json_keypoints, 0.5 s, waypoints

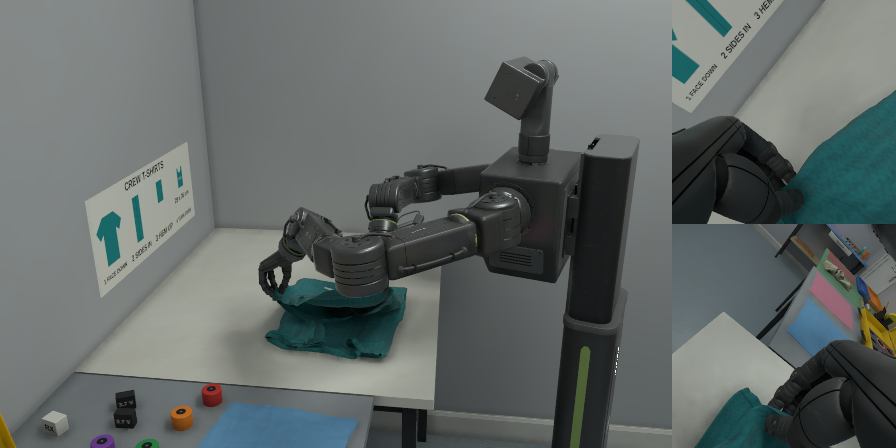R 312 207 143, 0 0 -100, -26 97 0, 0, tips 13 33 103, 17 44 105, 4 45 105, -11 40 102, -24 42 92. L 555 270 113, -1 0 -100, -100 -3 1, 2, tips 14 -33 104, 17 -47 106, 3 -49 105, -11 -43 102, -23 -44 91. Base. Camera -241 1410 775, 46 -82 -34, -88 -48 -3
{"right": {"points": [311.8, 207.5, 263.4, 314.3, 197.5, 143.4, 309.1, 216.8, 143.4], "thumb": [12.6, 32.6, 103.5], "index": [17.1, 44.5, 104.9], "middle": [3.7, 45.1, 105.1], "ring": [-10.6, 40.3, 102.4], "little": [-23.6, 41.8, 92.2]}, "left": {"points": [555.6, 270.7, 232.9, 543.7, 270.2, 113.0, 565.9, 270.8, 112.9], "thumb": [13.6, -33.2, 103.6], "index": [17.5, -47.5, 105.5], "middle": [3.0, -48.7, 104.9], "ring": [-10.5, -42.7, 102.3], "little": [-23.2, -44.0, 91.5]}, "base": [0.0, 0.0, 0.000]}

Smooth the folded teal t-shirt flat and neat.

{"right": {"points": [308.4, 218.5, 263.9, 311.0, 208.4, 143.9, 305.9, 227.7, 143.9], "thumb": [13.8, 44.8, 98.5], "index": [17.2, 38.0, 102.6], "middle": [3.8, 41.5, 103.6], "ring": [-10.3, 40.6, 101.7], "little": [-23.5, 41.8, 92.2]}, "left": {"points": [552.2, 281.5, 233.8, 541.3, 281.0, 113.8, 561.3, 281.6, 113.7], "thumb": [14.6, -43.9, 99.1], "index": [16.9, -38.5, 102.2], "middle": [3.3, -45.1, 103.3], "ring": [-10.5, -42.5, 102.3], "little": [-23.1, -44.0, 91.5]}}
